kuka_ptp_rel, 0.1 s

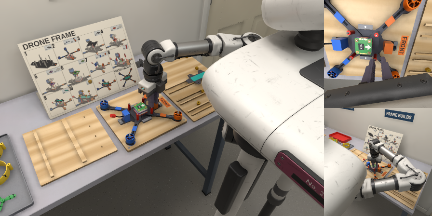R joints 54 95 -80 129 -80 94 59, 598 73 78, 0 0 -100, 30 -95 0, 16. Torso joints 601. Base. Camera -48 486 800, 58 -41 -70, -56 -83 2

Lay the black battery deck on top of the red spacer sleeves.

PTP_REL {A1 3.19, A2 -0.75, A3 0.56, A4 -0.89, A5 -0.37, A6 1.17, A7 -9.87}
